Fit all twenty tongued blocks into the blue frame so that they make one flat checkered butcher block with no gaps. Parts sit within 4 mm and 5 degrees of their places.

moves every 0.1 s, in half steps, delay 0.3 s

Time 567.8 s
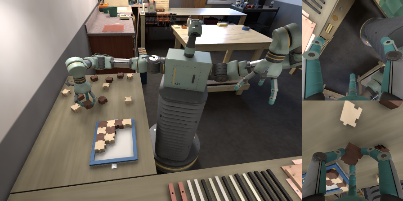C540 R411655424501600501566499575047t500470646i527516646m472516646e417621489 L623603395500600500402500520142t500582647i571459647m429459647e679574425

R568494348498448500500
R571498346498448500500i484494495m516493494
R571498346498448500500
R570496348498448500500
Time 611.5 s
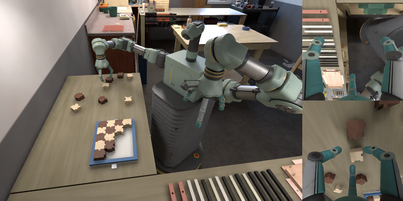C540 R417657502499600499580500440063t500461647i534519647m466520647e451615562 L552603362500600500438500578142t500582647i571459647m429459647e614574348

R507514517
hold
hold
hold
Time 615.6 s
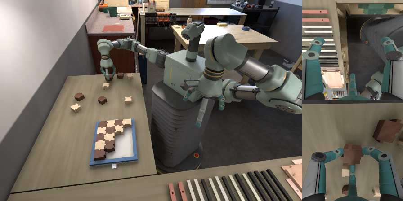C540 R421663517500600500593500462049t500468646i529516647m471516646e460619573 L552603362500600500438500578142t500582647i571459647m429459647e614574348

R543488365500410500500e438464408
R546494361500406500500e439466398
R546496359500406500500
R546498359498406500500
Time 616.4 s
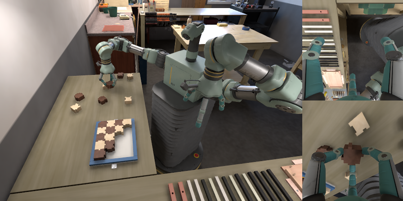C540 R432654480500600501590500544049t500468646i529516647m472516646e442610545 L552603362500600500438500578142t500582647i571459647m429459647e614574348

R546496361498406500500
R544498361498406502500
R544498361498408500500
R544498361498408500500
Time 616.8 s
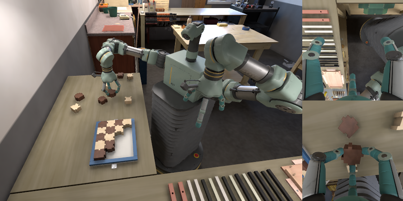C540 R440654453500600500547500588049t500468646i529516647m472516646e436606522 L552603362500600500438500578142t500582647i571459647m429459647e614574348

R544496361498406500500
R544496361498406502500
R544496361498406502500
R544498361498406502500
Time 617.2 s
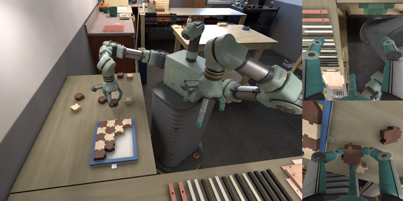C540 R446654431500600500500500600049t500468646i529516647m472516646e436602498 L552603361500600500438500578142t500582647i571459647m429459647e614574348

R542498360498406500500
R541500366498408500500
R539504374498414500500
R531510400498430502500
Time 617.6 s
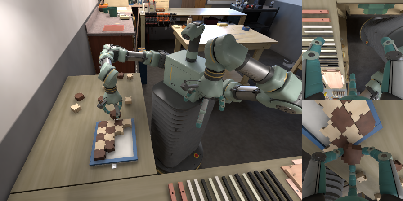C540 R455654404500600500442500581049t500468646i529516647m472516646e444598474 L552603361500600500438500578142t500582647i571459647m429459647e614574348

R523516427498448502500
R513514459498470502500
R505510482498484500500
hold
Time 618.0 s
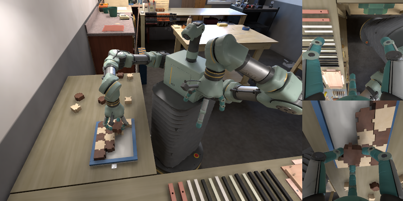C540 R461655382500600500409500543049t500468646i529516647m472516646e457597452 L553603361500600500438500578142t500582647i571459647m429459647e614574348

hold
R502498504
hold
hold
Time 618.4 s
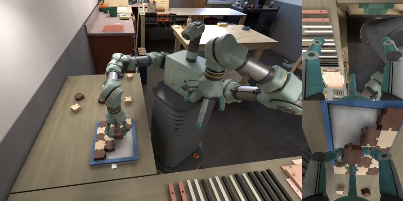C540 R463657376500600500405500530049t500468646i529516647m472516646e461599447 L552603361500600500438500578142t500582647i571459647m429459647e614574348

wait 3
R500498506
R499498508
hold
Ri484492494m515494495
hold
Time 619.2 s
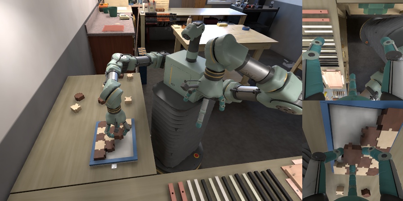C540 R463658376500600499404500529049t500468646i529516647m472516646e461599447 L552603361500600500438500578142t500582647i571459647m429459647e614574348

hold
hold
R500500504502498502500
hold
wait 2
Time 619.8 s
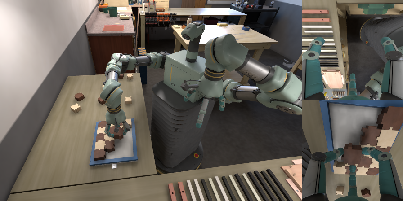C540 R463658377500600499404500529049t500468646i529516647m472516646e460599448 L552603361500600500438500578142t500582647i571459647m429459647e614574348

R502498504
R502500504500502502500
R502504504
R500506502
R500506502
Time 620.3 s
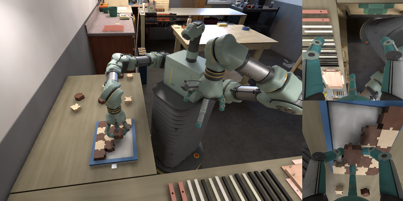C540 R462658377499600500404499529049t500468646i529516647m472516646e460599447 L552603361500600500438500578142t500582647i571459647m429459647e614574348

R500508504
hold
R500506504
hold
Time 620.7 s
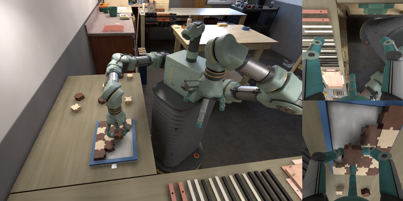C540 R463659377498600501404498529049t500468646i529517647m472517646e461599447 L553603361500600500438500578142t500582647i571459647m429459647e614574348

hold
R500500504
R500494504
R500492504496500500500
R500492504494500502500
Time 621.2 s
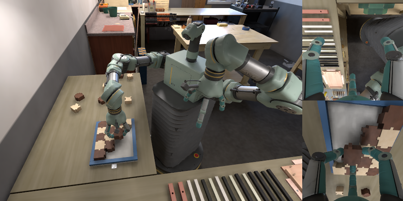C540 R463659377498600501404498529049t500468646i529516647m472517646e461600447 L553603361500600500438500578142t500582647i571459647m429459647e614574348

R500494504494500502500
R502496504496500502500
hold
hold
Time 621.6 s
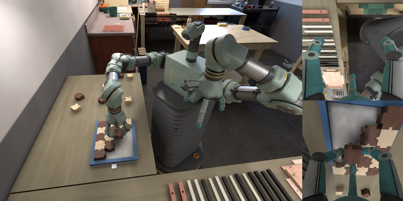C540 R462658377498600499404498529049t500468646i529517647m472517646e460599448 L552603361500600500438500578142t500582647i571459647m429459647e614574348

hold
R502500502502502498500
R502502502504502498500
R502504502504502498500
R502504502
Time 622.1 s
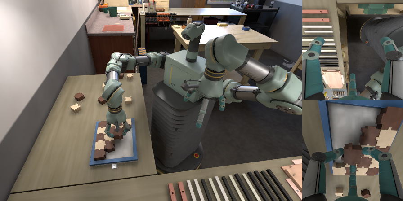C540 R462658377497600498404498529049t500468646i529517647m472517646e459599449 L552603361500600500438500578142t500582647i571459647m429459647e614574348

R500506502
R500506504i483493494m514492496
R500504504
hold
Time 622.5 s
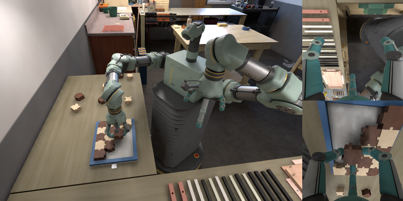C540 R463659376498600500405499530049t500468646i529517647m472517646e460600447 L553603361500600500438500578142t500582647i571459647m429459647e614574348

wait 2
R500504504
R500508504
R500516504
R500520504
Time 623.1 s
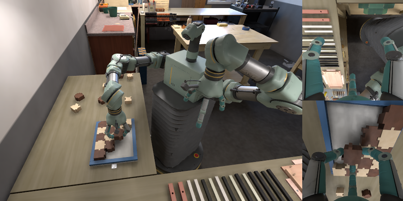C540 R463660376498600500405499530049t500468646i528517646m471517647e460600447 L553603361500600500438500578142t500582647i571459647m429459647e614574348

R500520504
R500516504
R500512504
R500512504500500498500
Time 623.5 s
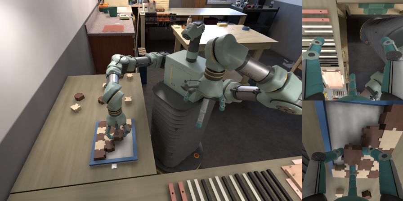C540 R463662376498600500405499530049t500468646i528517646m471516647e460602447 L553603361500600500438500578142t500582647i571459647m429459647e614574348

hold
hold
hold
R502506504500500500500t500505499i492496498m508497499
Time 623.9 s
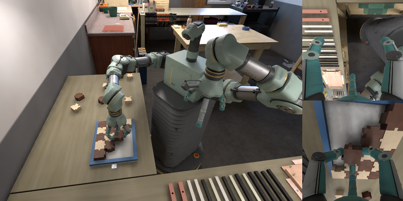C540 R463663377498600500405498530049t500468646i529517646m472516646e460602447 L553603362500600500438500578142t500582647i571459647m429459647e614574348

R502500502t500501500i500500501m501500500
R500498502t500499500i501501500m499501500
Rt500497500i502501500m497501500
R500492504t500496500i503502500m497502500
R502484504498500498500t500495500i505503500m496503500
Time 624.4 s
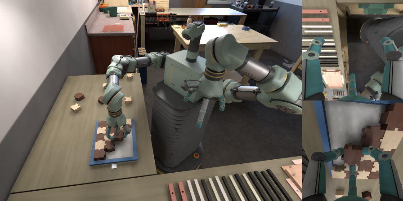C540 R463663376498600500405498530050t500467647i529517646m471516646e460602447 L553603361500600500438500578142t500582647i571459647m429459647e614574348

R502472502t500496500i505503500m496503500
R500468496i503501500
R497474480i501500500m499501500
R496486464
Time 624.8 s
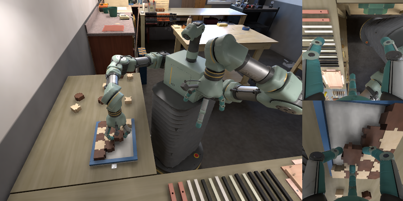C540 R462662376499600500405499530058t500463647i532519646m468518646e460602447 L552603361500600500438500578142t500582647i571459647m429459647e614574348

R495494460
R496500466
R495502482500500500500
R498506494
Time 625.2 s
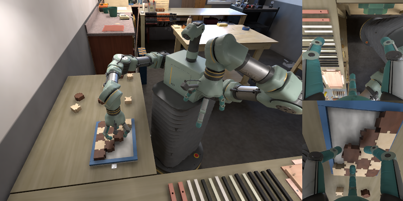C540 R462658373500600500405500530064t500461647i535520646m466520646e463600444 L552603361500600500438500578142t500582647i571459647m429459647e614574348

R500512504
R502520506
R499528508
R502532506
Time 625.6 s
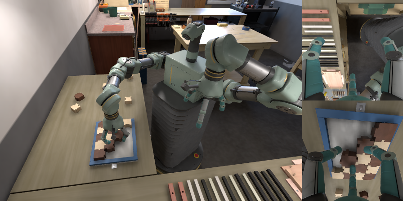C540 R461659368500600500405500530064t500461647i535520646m466520646e469601439 L553603361500600500438500578142t500582647i571459647m429459647e614574348

R500530506m499500501
R502524504
hold
R502522504i499501501m498501502
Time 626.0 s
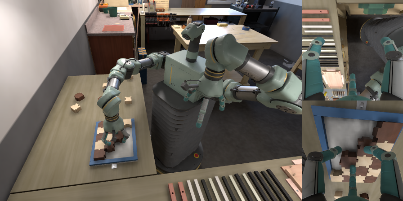C540 R461663369500600500405500530063t500461647i535520646m467520646e468604439 L553603361500600500438500578142t500582647i571459647m429459647e614574348

hold
Ri499501502
Rm497502503
Ri499501502
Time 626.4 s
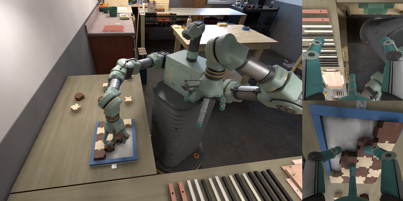C540 R461663369498600500405499530063t500461647i535519646m467519645e467604439 L553603362500600500438500578142t500582647i571459647m429459647e614574348

R502514504i498501501m499501502
R502498504
R499484508500502496500m498502502
R495468516500504496500
R483460543498514498500e464484536
R469464578498526500500i500499500m500500499e433482572
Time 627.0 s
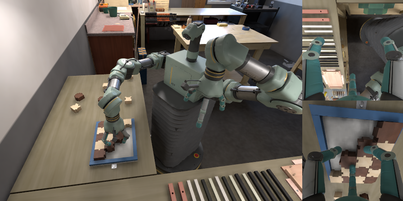C540 R461663369498600500405498530062t500461647i535519646m467519646e468604439 L553603361500600500438500578142t500582647i571459647m429459647e614574348

R452478613498538500500m501499499
R439490638500546500500
R434496650500550498500
R431496656500552500500
